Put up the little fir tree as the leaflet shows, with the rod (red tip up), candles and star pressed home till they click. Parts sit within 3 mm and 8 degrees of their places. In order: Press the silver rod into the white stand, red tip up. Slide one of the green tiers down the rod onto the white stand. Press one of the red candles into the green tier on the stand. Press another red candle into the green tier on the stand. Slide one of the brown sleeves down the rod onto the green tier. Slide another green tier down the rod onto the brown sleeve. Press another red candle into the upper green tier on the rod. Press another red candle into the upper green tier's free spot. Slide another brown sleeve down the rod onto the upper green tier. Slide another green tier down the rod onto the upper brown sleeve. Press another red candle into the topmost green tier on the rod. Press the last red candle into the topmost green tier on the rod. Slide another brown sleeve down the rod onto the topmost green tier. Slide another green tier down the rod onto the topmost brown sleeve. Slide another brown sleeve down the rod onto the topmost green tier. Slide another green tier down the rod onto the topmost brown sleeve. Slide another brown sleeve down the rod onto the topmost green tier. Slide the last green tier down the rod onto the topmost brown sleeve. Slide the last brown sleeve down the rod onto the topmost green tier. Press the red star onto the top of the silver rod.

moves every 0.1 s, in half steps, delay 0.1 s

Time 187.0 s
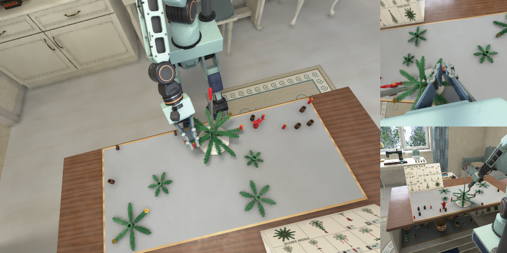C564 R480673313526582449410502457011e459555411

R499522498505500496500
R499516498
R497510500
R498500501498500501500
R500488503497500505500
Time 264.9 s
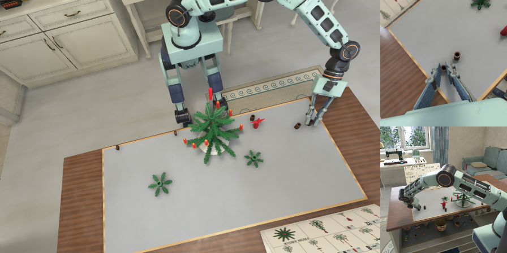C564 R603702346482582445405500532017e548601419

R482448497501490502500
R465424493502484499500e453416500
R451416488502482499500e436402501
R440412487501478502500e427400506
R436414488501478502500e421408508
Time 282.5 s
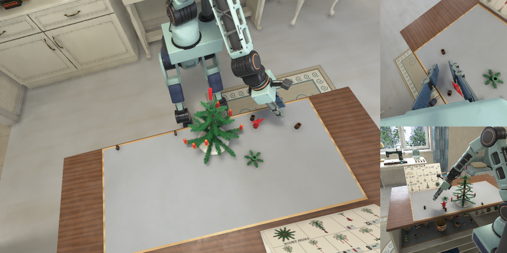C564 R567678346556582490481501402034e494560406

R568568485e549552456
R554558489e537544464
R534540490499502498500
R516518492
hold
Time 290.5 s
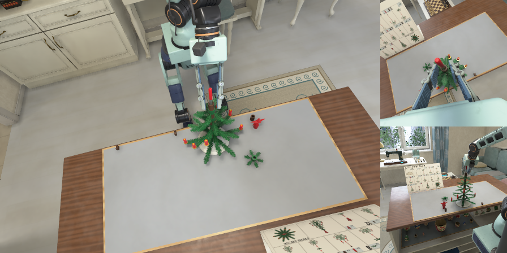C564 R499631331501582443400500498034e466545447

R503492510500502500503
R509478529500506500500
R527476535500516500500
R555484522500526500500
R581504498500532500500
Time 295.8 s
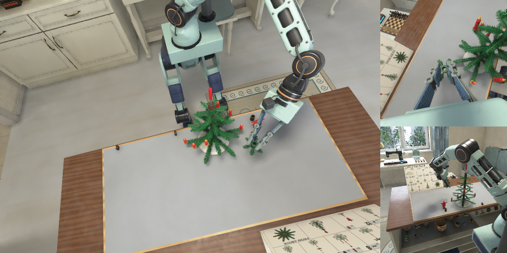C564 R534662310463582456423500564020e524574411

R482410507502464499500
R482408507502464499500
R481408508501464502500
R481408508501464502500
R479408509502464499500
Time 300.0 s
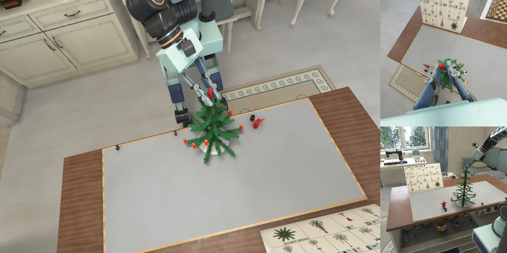C564 R498622330545582464437500422020e471546441

hold
hold
R500500500500500500517
hold
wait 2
R498496501501500502497
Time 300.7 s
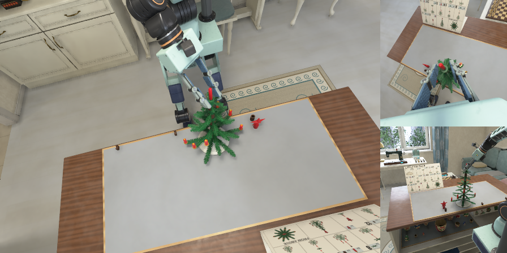C564 R498622330545582464437500422037e471546441

R491482508
R488466510500504500500
R507454496500510500500
R542456475501514502500
R572478458503518503500
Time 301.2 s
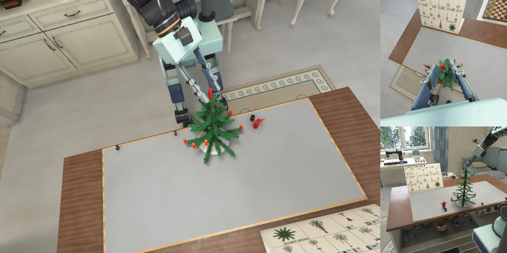C564 R499614330543582462433500426036e470545444

R587500454503524503500
R588528471503532503500
R579552492501536502500
R566572513500536500500
R553586529500532500500
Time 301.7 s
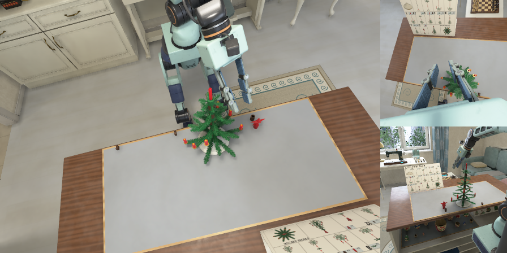C564 R520620323529584455416500446034e476546438

R542590541501528502500
R534590547501526502500
R531590553501522502500
R529592554502520499500
R528592555502516499500
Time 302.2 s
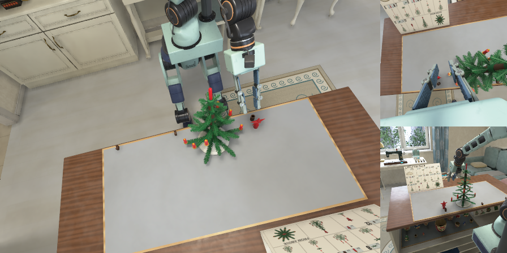C564 R532648337516585450405500470034e481547438

R525590555503514500500
R525588558503512500500
R526590556501512502500
R525592555500510500500e575518500
R525592552502510499500e591524510
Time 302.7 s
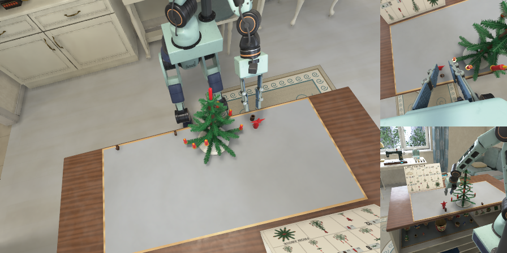C564 R538670350510586450402500480034e490549435

R523590546502508499500
R521588537503508500500
R514572523501506502500
R507548505500504500500
R503526497
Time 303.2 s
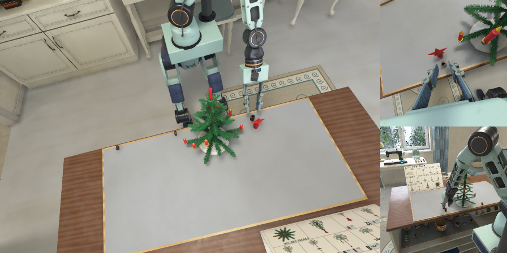C564 R543692359506586450401499486034e517559440

R500508497
hold
hold
hold
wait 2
R502516490
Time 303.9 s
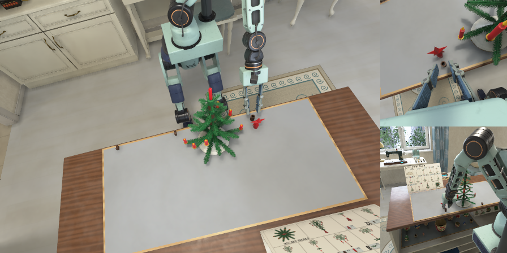C564 R543694359507587450401500487034e522561440

R503532479
R504538476
R502530480
R499516490
R500506497
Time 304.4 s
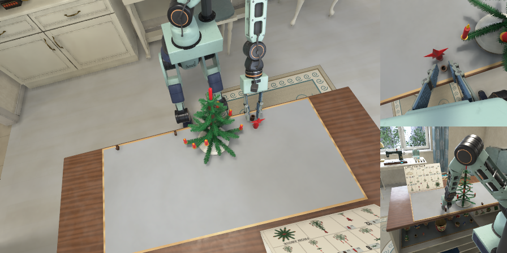C564 R544702354506587451401500487034e529568437

hold
R500500500500502500466
hold
hold
hold
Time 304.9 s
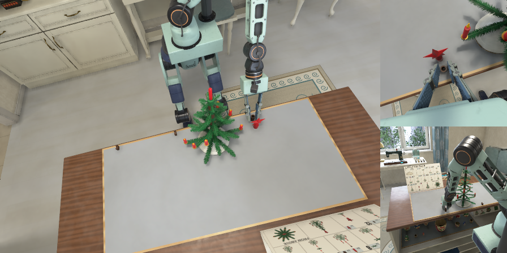C564 R544702354506587450401500488020e530569437

hold
hold
hold
hold
R501476502
R501450504500504500500
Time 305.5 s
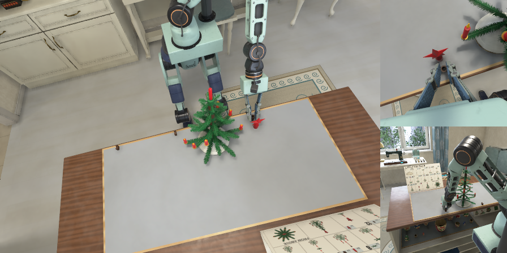C564 R544702354506587450401500488018e530569437

R502424509500510500500
R502408509500516500500
R495400494500526500500
R484404477500532500500
R478408467501532502500
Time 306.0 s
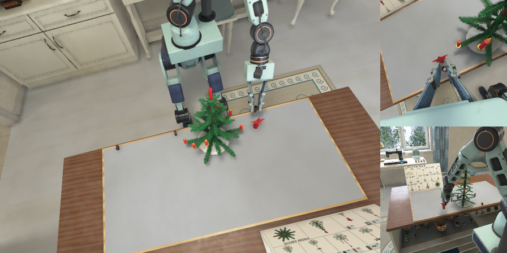C564 R543681355500586449400500500018e509555437

R474408462500532500500
R471410459500530500500
R467410457500528500500
R465408458498528501500
R464410463498526501500
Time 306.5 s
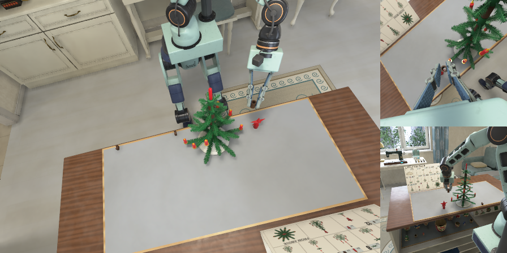C564 R536656345487587452404501528018e497550436

R463410465498524501500
R462410467500522503500
R460410471500518503500
R455408475500516500500
R451408481500514500500
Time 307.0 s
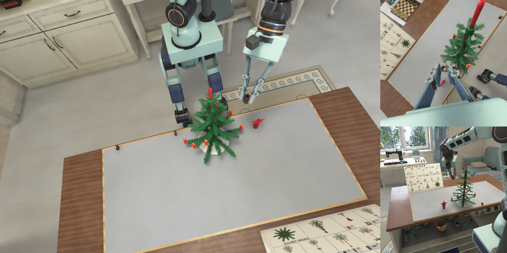C564 R526631336476587456412500547018e493549436

R450408484498512501500
R447412489498508501500
R444416492498506501500
R434426492500506500500
R434440492501504502500
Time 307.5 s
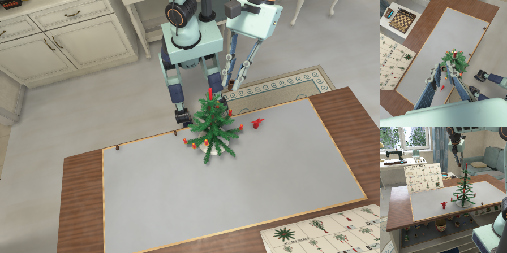C564 R512607332473587458417501555018e486547437

R443470490
R458496490498502501500
R480506491498502501500
R495502497
hold
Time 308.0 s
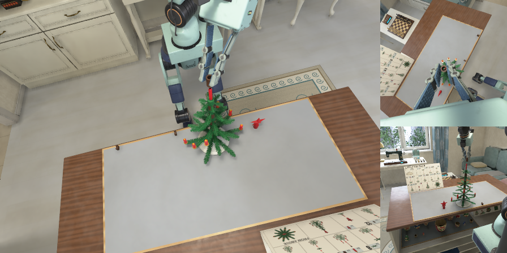C564 R499599330472587459418500557018e481547438

hold
hold
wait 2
R500512500
R500522500
R500524500
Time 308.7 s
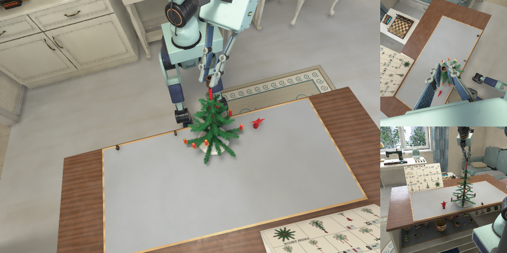C564 R499600330471587459418500557018e482547438

R500522503
R500528500
R500536500
R500544500
R498548501
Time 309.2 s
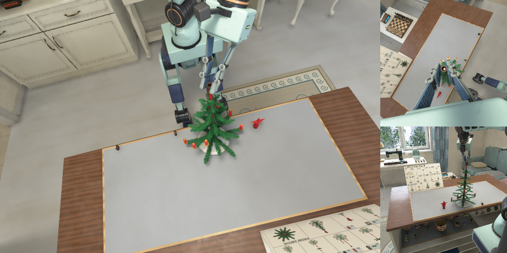C564 R499608330471586459418500557018e481547438

R498540501
R500526500
R500512500
hold
hold
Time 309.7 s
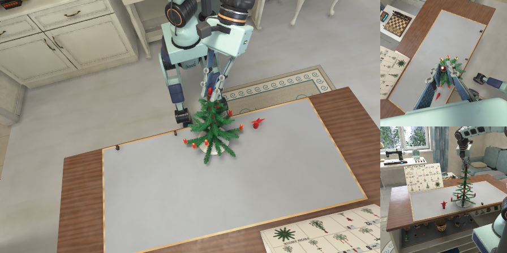C564 R499617330471586459418500557018e482547438

R500500500500500500516
hold
hold
R500500500
hold
